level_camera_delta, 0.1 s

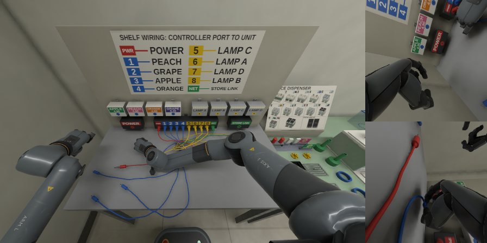R -221 602 424, -1 64 77, -95 -24 18, 0, tips 17 34 107, 25 57 110, 6 44 64, -13 41 57. L -449 459 315, -52 81 27, -23 18 -96, 16, tips 18 -24 108, 26 -69 109, 6 -44 75, -13 -41 67. Base. Camera 622, 0 70 71, 100 0 0

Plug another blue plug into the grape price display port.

R500500500500500500501t502509497i499490493m500501499r500501500 L500500499500500500501t500500500i500500500m500500500r500500500 B500500500
